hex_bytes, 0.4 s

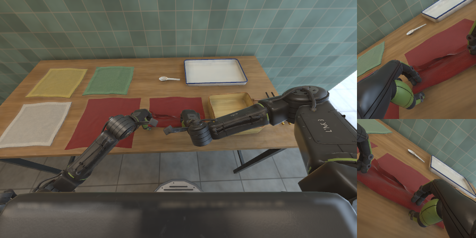R 26 547 321, -13 98 17, -3 -18 98, 18, tips 15 31 124, 23 63 125, 6 64 125, -10 40 66, -22 39 60. L -142 552 323, 17 98 6, 3 6 -100, 23, tips 15 -28 124, 24 -66 125, 6 -66 125, -10 -40 66, -21 -39 60. Base. Head 0 57. Camera 576, 0 84 54, 100 0 0

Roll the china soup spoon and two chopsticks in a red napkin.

8077F481E800800800D108008008008008008008008008008008008008008008007F580782680D800802C2B800800800800800800800800800800800800800800800800800800800800
